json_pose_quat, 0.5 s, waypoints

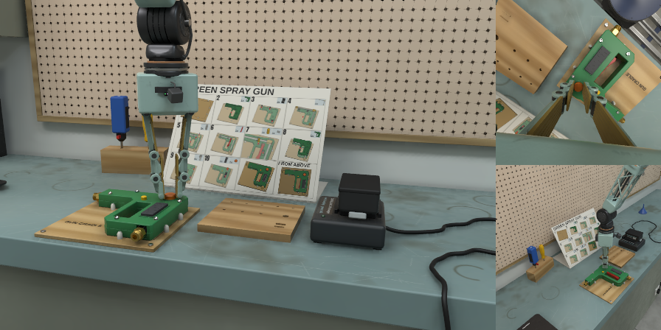R 798 11 70, 0 0 -100, -49 87 0, 24. Camera -65 -395 349, 94 25 -24, 26 -97 1
{"arm": {"position": [0.798, 0.011, 0.070], "rotation": [0.001, -0.255, 0.967, 0.001], "gripper": 0.024}}

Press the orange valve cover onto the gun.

{"arm": {"position": [0.798, 0.011, 0.055], "gripper": 0.000}}
